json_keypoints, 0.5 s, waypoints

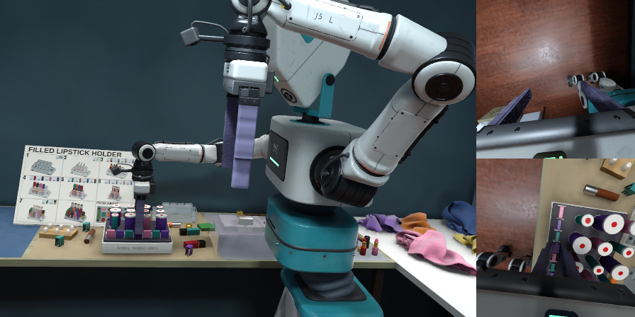R 487 -374 859, 0 0 -100, 8 -100 0, 25. L 306 398 1242, 0 0 -100, 0 -100 0, 128. Base. Camera 410 1096 1390, -15 -97 -18, -99 14 9
{"right": {"points": [486.4, -373.9, 979.0, 484.8, -351.4, 859.0, 488.6, -396.4, 859.0]}, "left": {"points": [305.5, 397.8, 1361.5, 305.9, 323.7, 1241.6, 305.6, 471.7, 1241.4]}, "base": [0.0, 0.0, 0.000]}

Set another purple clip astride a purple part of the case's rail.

{"right": {"points": [466.9, -373.0, 1042.1, 462.7, -350.8, 922.1, 471.8, -395.0, 922.1]}, "left": {"points": [305.6, 397.7, 1361.5, 305.9, 323.6, 1241.5, 305.7, 471.6, 1241.4]}}
